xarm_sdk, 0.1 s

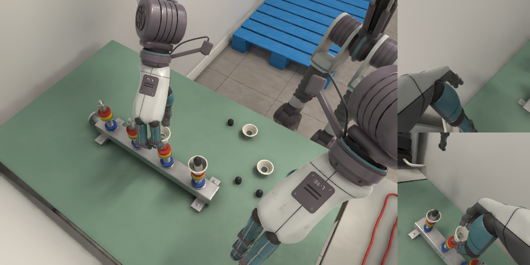R 728 -92 215, 0 -1 -100, 86 50 0, 40, tips 22 26 153, 34 87 155, 9 86 154. L 729 242 323, 0 0 -100, -100 0 0, 119, tips 21 13 152, 30 -130 154, 6 -130 154. Base. Camera 900 271 794, -35 -43 -83, -77 64 -2
right.set_servo_cartesian([728.4, -92.0, 214.7, -180.0, 0.6, 120.2])
right.set_gripper_position(286)
right.move_thumb(21.7, 26.5, 153.2)
right.move_index(33.5, 87.3, 154.7)
right.move_middle(9.2, 86.4, 154.0)
left.set_servo_cartesian([729.4, 242.5, 322.7, 180.0, 0.0, -90.0])
left.set_gripper_position(850)
left.move_thumb(21.3, 13.5, 151.9)
left.move_index(30.0, -129.6, 153.6)
left.move_middle(5.8, -130.1, 154.5)
base.move(0.0, 0.0, 0.0)

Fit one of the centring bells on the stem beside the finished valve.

right.set_servo_cartesian([728.3, -92.0, 202.7, -180.0, 0.4, 120.1])
right.set_gripper_position(181)
right.move_thumb(22.5, 38.0, 150.7)
right.move_index(32.7, 80.7, 153.5)
right.move_middle(9.0, 81.0, 152.3)
left.set_servo_cartesian([729.4, 241.9, 322.6, 180.0, 0.0, -90.0])
base.move(-0.1, -0.1, 0.0)
